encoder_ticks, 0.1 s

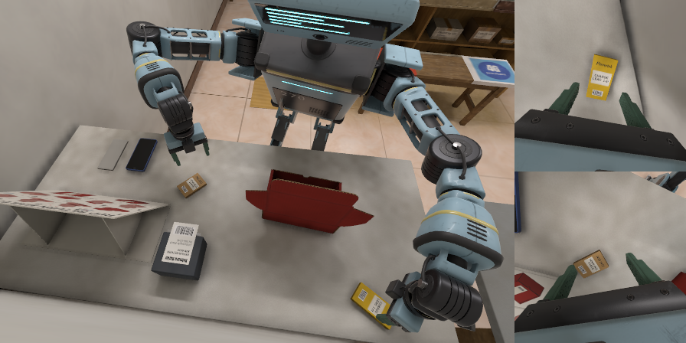R joints 145 58 -109 113 -80 84 7, 478 -292 105, 1 1 -100, -71 70 0, 90. L joints 133 28 -111 38 -72 87 -102, 690 374 94, 0 0 -100, 94 -34 0, 74. Torso joints 315. Base. Camera 845 69 770, -50 -18 -85, -35 94 1
3699,2713,804,3339,1142,3008,2128,90,3559,2371,786,2479,1230,3040,882,74,315,0,0,2048

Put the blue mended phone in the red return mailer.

3699,2792,802,3305,1121,3038,2119,90,3560,2371,786,2480,1230,3040,882,74,315,0,0,2048
